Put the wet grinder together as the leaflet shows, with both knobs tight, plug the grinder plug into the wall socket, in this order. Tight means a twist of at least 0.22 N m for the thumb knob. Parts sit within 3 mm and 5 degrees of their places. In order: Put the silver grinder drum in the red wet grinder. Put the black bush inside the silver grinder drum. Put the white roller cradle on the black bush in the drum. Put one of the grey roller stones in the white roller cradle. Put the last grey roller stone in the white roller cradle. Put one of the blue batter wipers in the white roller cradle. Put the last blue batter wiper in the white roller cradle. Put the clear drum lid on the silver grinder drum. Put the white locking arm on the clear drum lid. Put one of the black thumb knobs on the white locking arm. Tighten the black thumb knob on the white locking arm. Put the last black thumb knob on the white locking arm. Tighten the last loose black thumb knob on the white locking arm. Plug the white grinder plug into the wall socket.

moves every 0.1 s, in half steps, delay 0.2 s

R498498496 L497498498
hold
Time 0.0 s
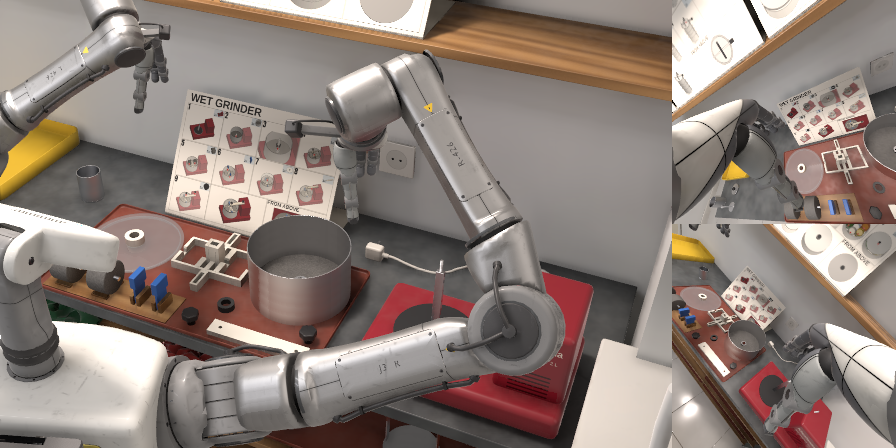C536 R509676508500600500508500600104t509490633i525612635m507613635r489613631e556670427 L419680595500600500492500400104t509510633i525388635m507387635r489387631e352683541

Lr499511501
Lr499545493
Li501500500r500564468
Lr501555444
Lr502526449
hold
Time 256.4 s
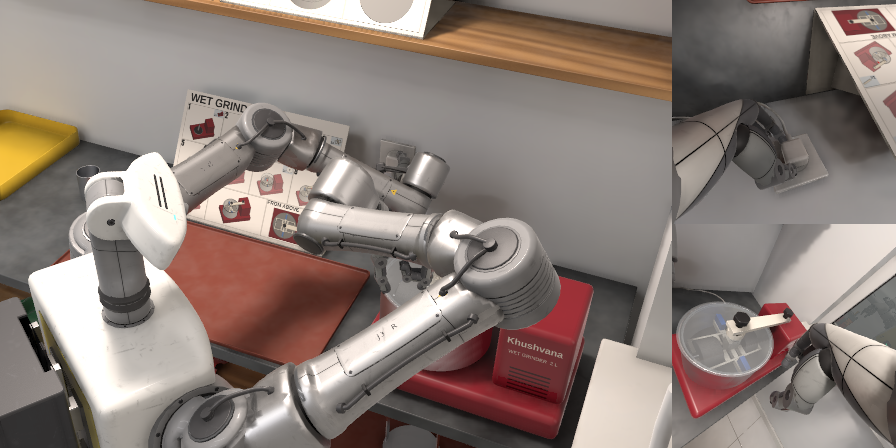C536 R532726515500600500600500510027t514520634i516580635m507547580r489544571e552657439 L540755651488500599497400499020t515475633i518426635m507452568r489453560e467701590

L494500506t504460484
L495500497t504460484
L497498491t504460484
L497498491t505460484
Lt505460484
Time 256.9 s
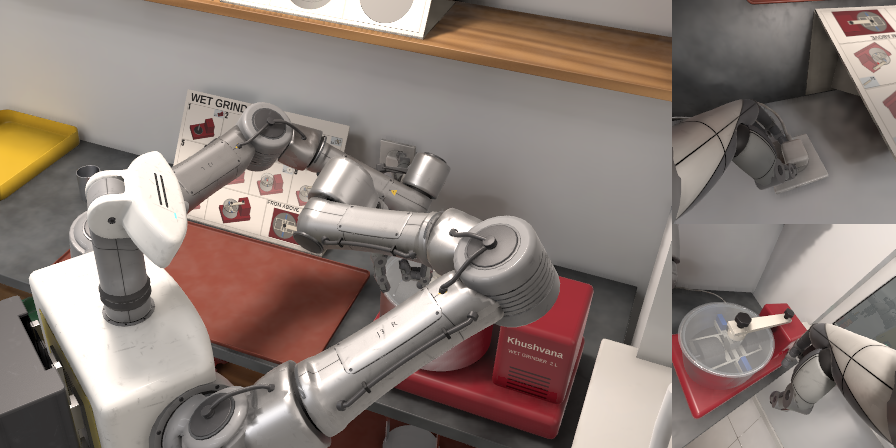C536 R532726515500600500600500510027t514520634i516580635m507547580r489544571e552657439 L539755651488500599498400499020t514475633i517426635m507452568r489453560e467701590

Lt505460484
Lt505460484
L498496496t505460484
Lt505460484
Lt505460484
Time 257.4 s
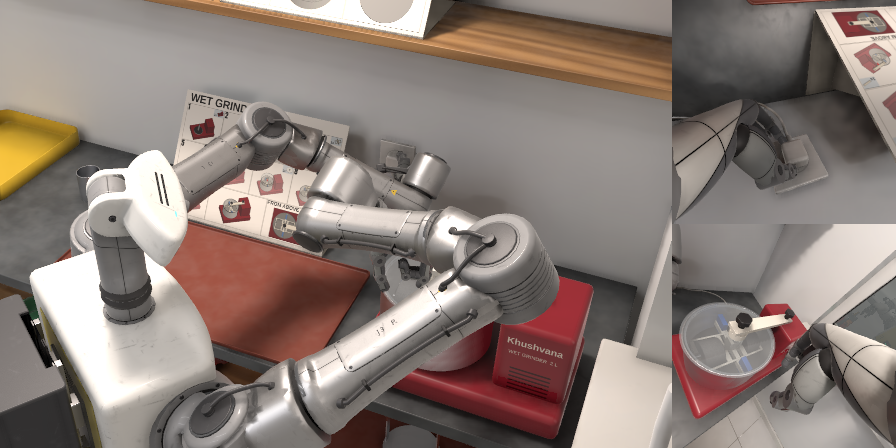C536 R532726516500600500600500510027t514520634i516580635m507547580r489544571e552657439 L540755651488500599498400499020t514475634i517426635m507452568r489453560e467701590

Lt504460484
L498496496t504460484
Lt504460484
Lt504460484
Lt504460484
Lt504461485i506540482
L499498494t501481495i502521494
L499498490t500501500i499500500
L499498487i500499500
hold
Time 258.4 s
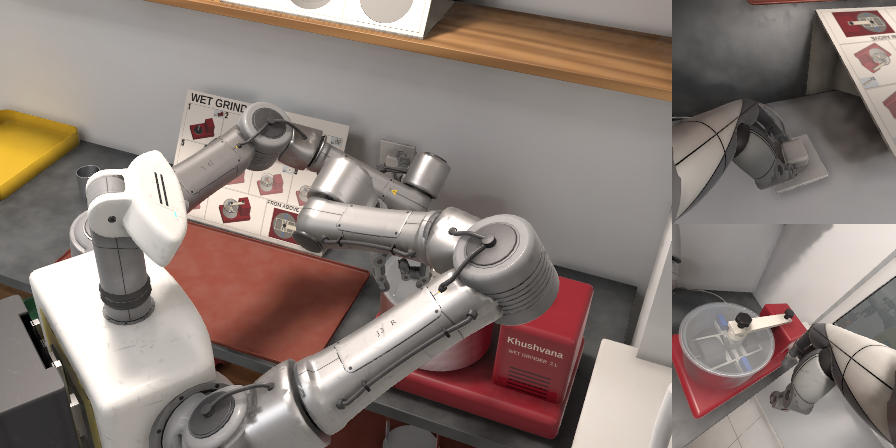C536 R532726515500600500600500510027t514520634i516580635m507547580r489544571e552657439 L540755651488500599498400500020t514475634i517426635m507452568r489453560e467701590

Lt500499500i501499500
Lt500500499i500499500
Lt499504499i500495500m500500501r500501501
Lt499508500i500490500m500501506r500502505
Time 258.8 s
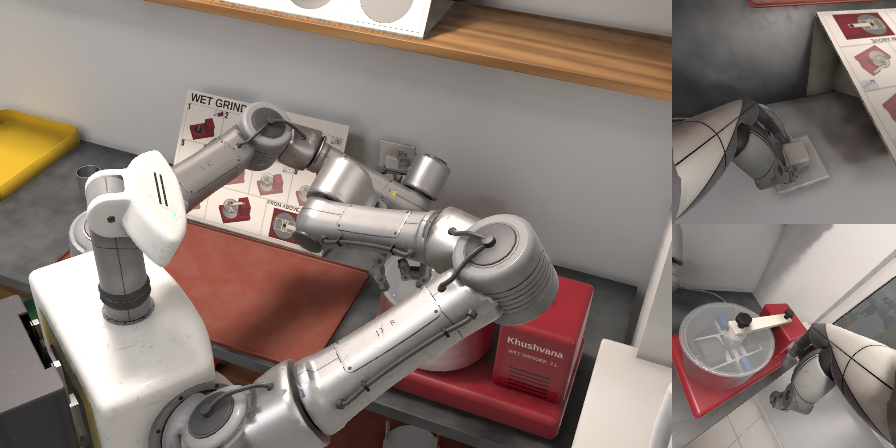C536 R532726515500600500600500510027t514520634i516580635m507547580r489544571e552657439 L540755649488500599497400499024t514478634i517423635m507452568r489453560e467701590

Lt498510500i499488500r500503507
Lt499508501i500490500m500500506r500503507
Lt499504500i499496500m500500506r500501506
Lm500500506
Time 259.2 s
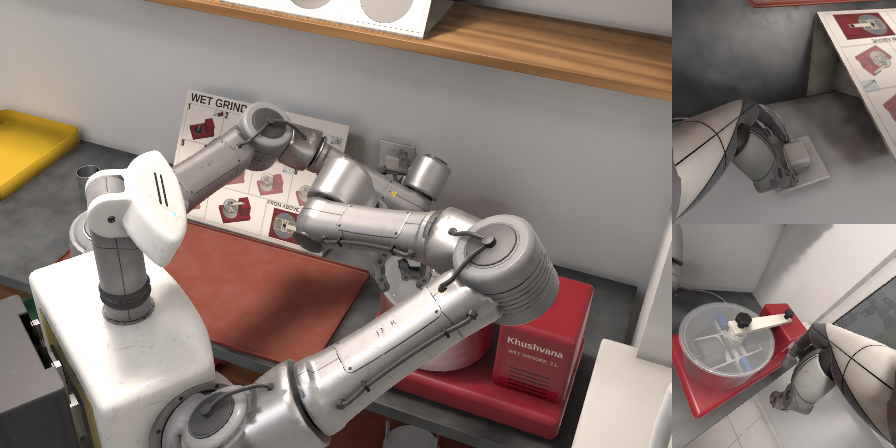C536 R532726515500600500600500510027t514520634i516580635m507547580r489544571e552657439 L540755649488500599497400499035t513485633i517414635m507453572r489455565e467701590

Li500501500
Lr500500501
Lm500500501
L499498494
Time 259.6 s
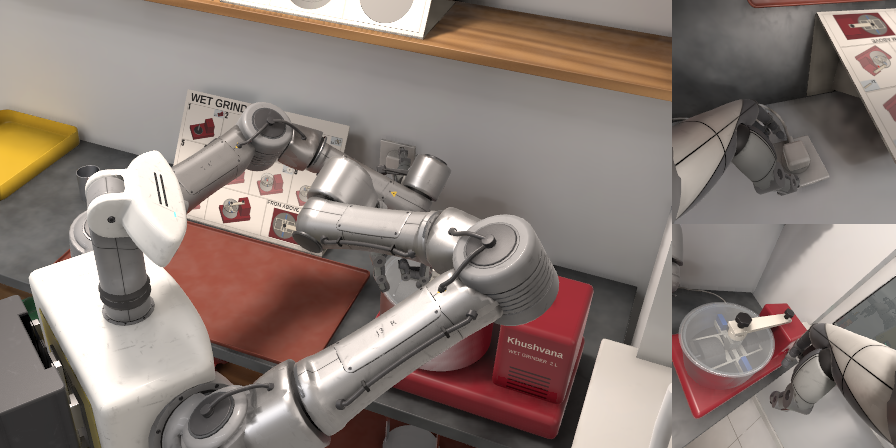C536 R532726515500600500600500510027t514520634i516580635m507547580r489544571e552657439 L540755649488500599497400499041t512489633i516410635m507453579r489456571e467701590

hold
hold
L498496489
L498494482
L496490469
